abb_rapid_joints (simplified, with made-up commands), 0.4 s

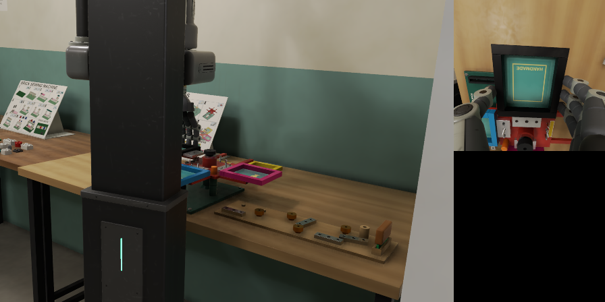R joints -19 45 2 136 27 -3 8, 372 118 933, 1 1 -100, 97 -24 0, 124, tips 0 -77 177, 30 71 178, 0 71 179, -30 71 179. Torso joints 974. Base. Camera -1007 -534 1267, 92 31 -22, 33 -94 5
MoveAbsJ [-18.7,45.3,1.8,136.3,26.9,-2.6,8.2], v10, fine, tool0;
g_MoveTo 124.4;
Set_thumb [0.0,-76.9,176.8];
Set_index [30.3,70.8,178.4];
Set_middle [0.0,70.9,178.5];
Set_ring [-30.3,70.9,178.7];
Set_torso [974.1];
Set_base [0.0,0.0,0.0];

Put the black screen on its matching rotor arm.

MoveAbsJ [-17.9,47.1,2.6,135.6,27.1,-4.1,8.6], v30, fine, tool0;
g_MoveTo 109.5;
Set_thumb [0.0,-56.0,179.0];
Set_index [30.3,59.8,179.3];
Set_middle [0.0,59.9,179.5];
Set_ring [-30.3,60.0,179.8];
